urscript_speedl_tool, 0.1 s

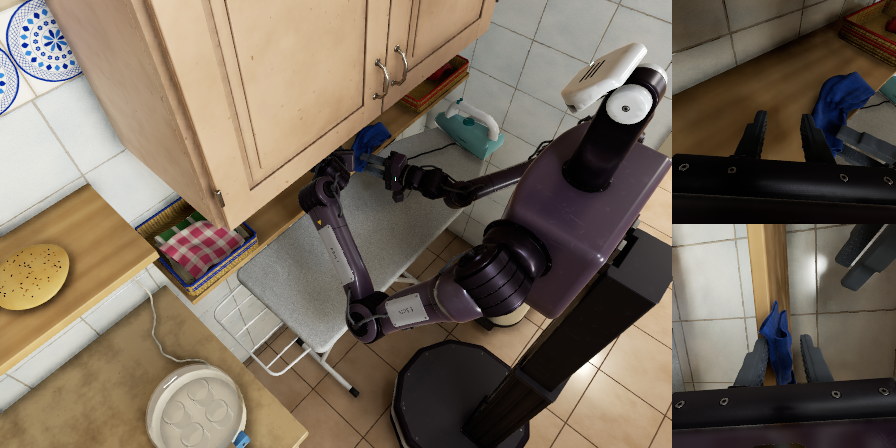R 68 996 931, -86 11 49, -9 -99 6, 34. L -25 918 905, -2 50 87, 100 0 2, 35. Base. Camera 2140, -1 81 58, 100 2 0

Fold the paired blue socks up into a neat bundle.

speedl(in_tool([0.005, 0.024, 0.005, 0.00, 0.00, 0.00]), a=5) # right
rq_move(175) # right
speedl(in_tool([0.000, 0.000, 0.000, 0.00, 0.00, 0.00]), a=5) # left
rq_move(173) # left
set_base([0.000, 0.000, 0.00])
